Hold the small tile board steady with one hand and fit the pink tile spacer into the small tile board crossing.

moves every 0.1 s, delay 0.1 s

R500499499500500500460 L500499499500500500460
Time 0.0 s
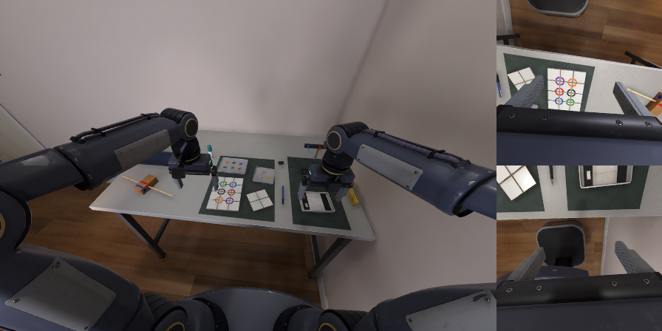C543 R559611334500600500600500495110e582537261 L459607341500600500400500505110e428537270

R496502509502499500460 L505502505498496499460
R489507526505497501460 L512507513496491498460
R483512540507495501460 L517513523494487497500
R481514546507495501460 L521516527494487497460
R480515548507495501460 L522518528494487497460
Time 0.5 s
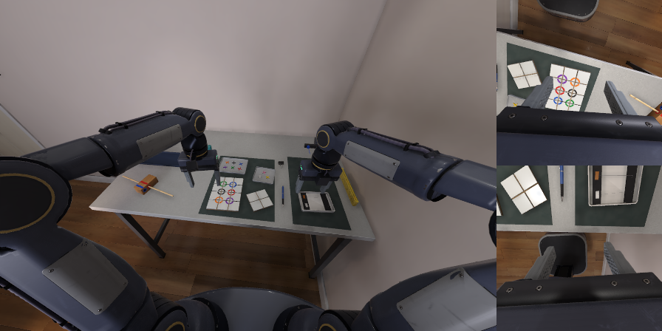C543 R554615346499600507600501500069e581538269 L465611349504600494400503491073e432538279

R480517549508495501469 L523519528494486496460
R480518549508494501500 L522520527494486496460
R480518548508494501500 L522521527494486496471
R480520548508495501500 L522523527494486497500
R480521547508495501500 L521524526494486497500
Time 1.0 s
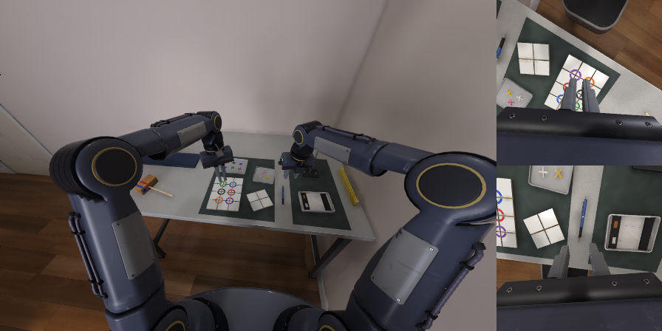C543 R542626375495598520599502511031e575547294 L478623365514598483407506463006e443548304

R480522546508495501500 L520525525494487496500
R481523546508495501500 L520525524494487496500
R481525545508495501500 L520527524494486496500
R482527545508495501500 L519529523494486497500
R482529543508495501500 L517531522494486497500
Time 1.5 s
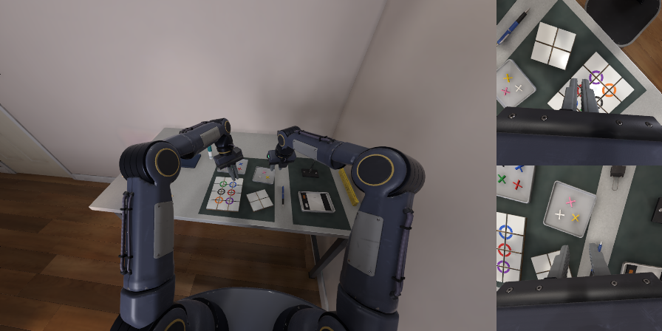C543 R532638397492595531598502520031e569557309 L488636378524594476419506442006e449559318

R483530541508495501500 L517531520495486496500
R485532538509495501500 L514531517495486496500
R486535534508495502500 L512530513494487497500
R489532526508495502500 L509526509494487497500
R493526518508495501500 L507520506494486496500
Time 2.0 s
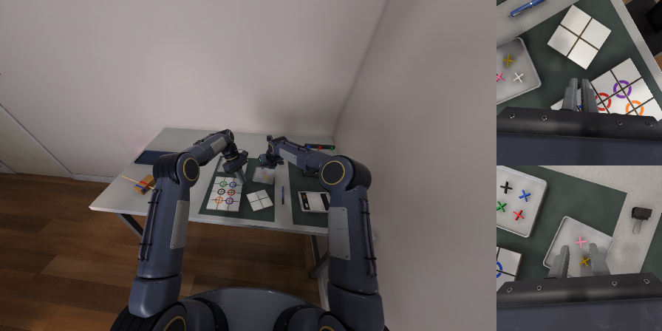C543 R524656418486590542596502529031e562575324 L496653387536589473436502423006e454576330

R497514509507496500500 L504510502496490497500
R499506503 L501504500498495499500
L501500499
hold
hold
hold
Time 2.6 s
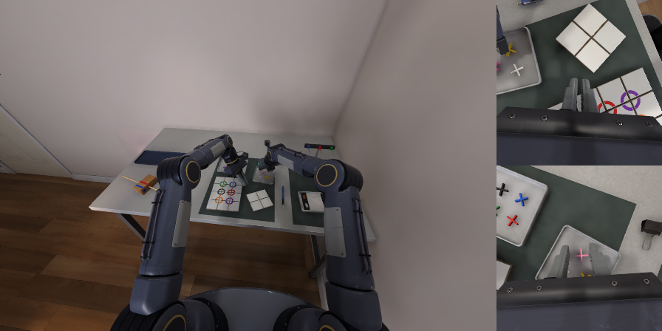C543 R522662421483586547594500534031e561581327 L497657389542587473446500416006e453582332

hold
R500498498 L500498498
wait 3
R500500499
R501502499
R501504499
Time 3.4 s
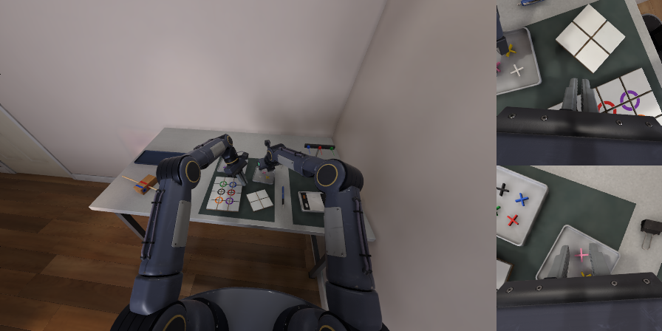C543 R522662421483586547594500534031e561581327 L497657389542587473446500416006e453581332

R501505499
R501505500
R502504500
R501504500
R500504499
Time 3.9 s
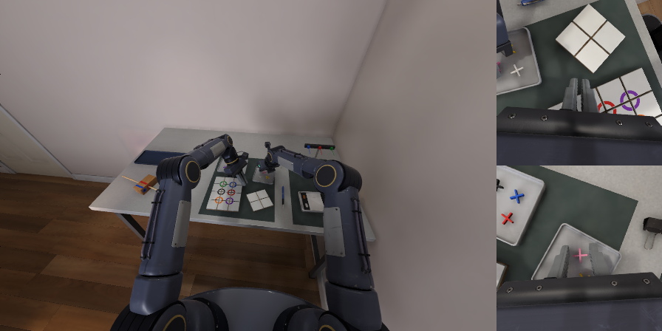C543 R523665422483587547594500534031e561582327 L497657388542587473446500416006e453581332

R500504499
R500503499
R500503499
R500502499
R500502498
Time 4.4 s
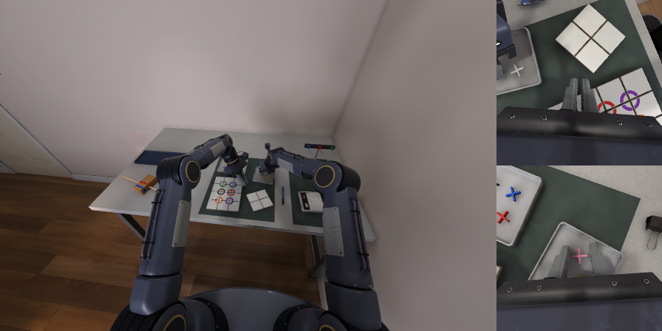C543 R523667422483586547594500534031e561583328 L497657388542587473446500416006e453581332

R500499499
hold
hold
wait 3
R500498498
hold
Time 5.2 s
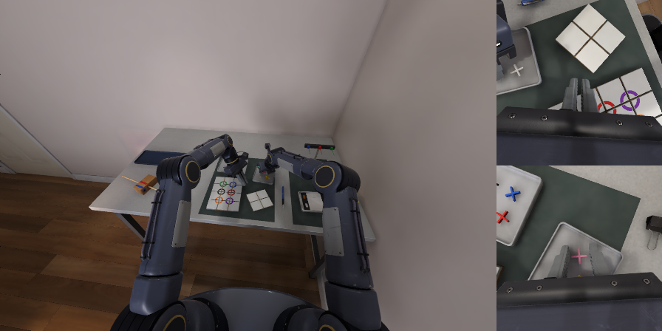C543 R523667422483587547594500534031e561583328 L497657388542587473446500416006e453581332

R500498499
hold
hold
R500499499500501500497
R500499499500501500496
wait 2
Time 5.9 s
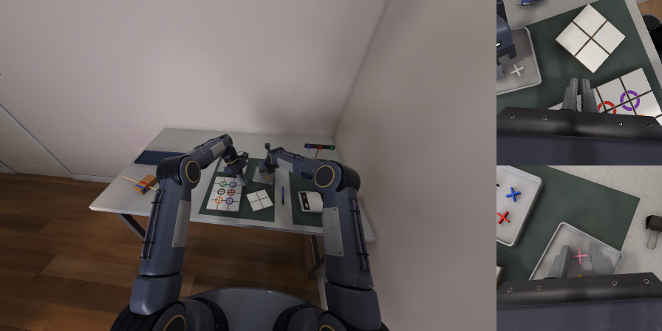C543 R523666422484587547594500533031e561583328 L497657388542587473446500416006e453581332

R500499499500500500497
hold
hold
hold
R500492493500500500497
R498484486
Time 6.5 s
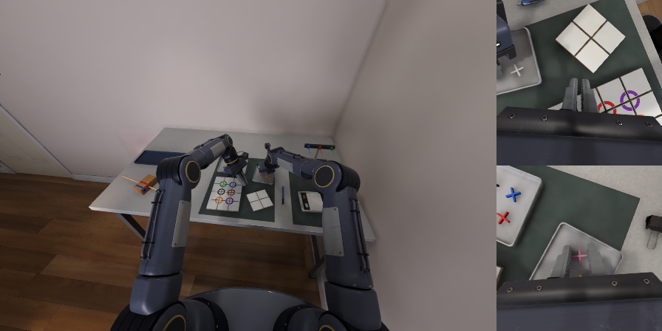C543 R523666422484587547594500533025e560583328 L497657388542587473446500416006e453581332

R495479474500499500500
R492481462
R490485453
R490491450
R489496446
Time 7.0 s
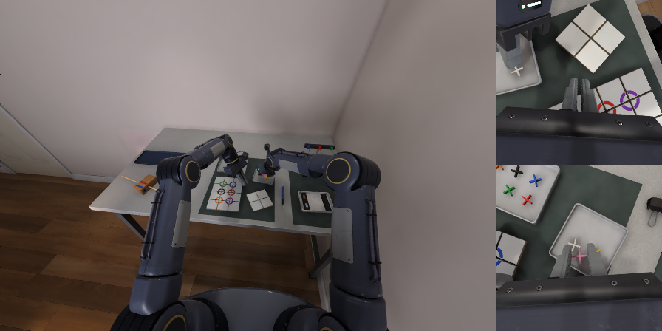C543 R519658404483586547594500534025e561563316 L497657388542587473446500416006e453581332

R490500447500499500500
R490505449
R491509454
R492512464
R495512477
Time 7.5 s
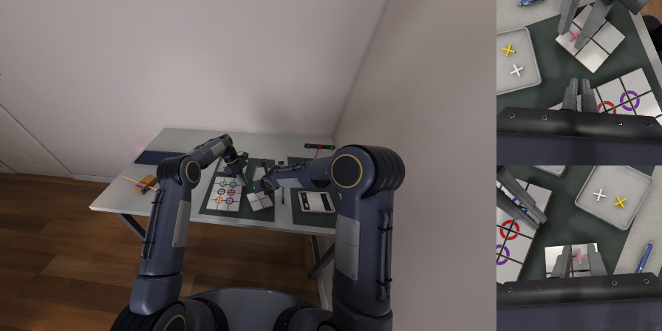C543 R514660378483586548594500534025e550551304 L497657389542587473446500416006e453581332

R498507489
hold
R500500499
hold
hold
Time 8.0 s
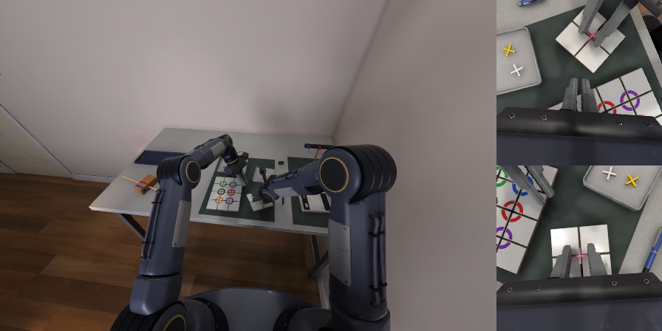C543 R514663374483586547594500534025e547550303 L497657389542587473446500416006e453581332

hold
R500501499 L512502493
R500503499 L524506486
L530510483
L529512484
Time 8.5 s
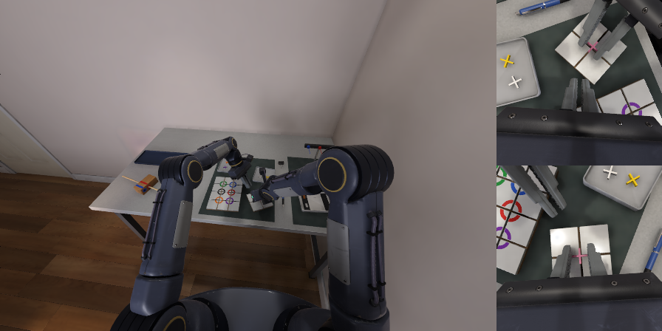C543 R514664374483587547594500534025e547551304 L503659385542587473446500416006e455580332

L523513487
R500500499 L515511491
L507509495
L503506498
L500503499
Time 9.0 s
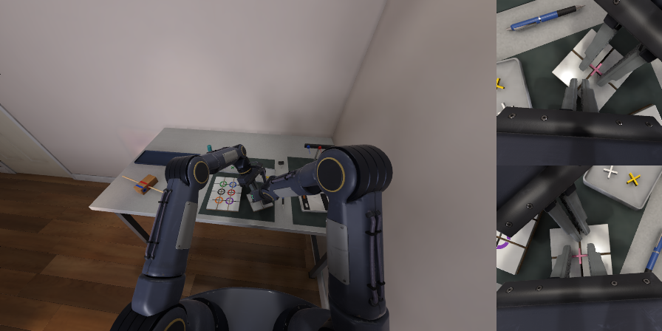C543 R514664374483586547594500534025e547551304 L512665381542587473446500416006e460580331

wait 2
R500499499
hold
R501500500
R501501500
R501502500
hold
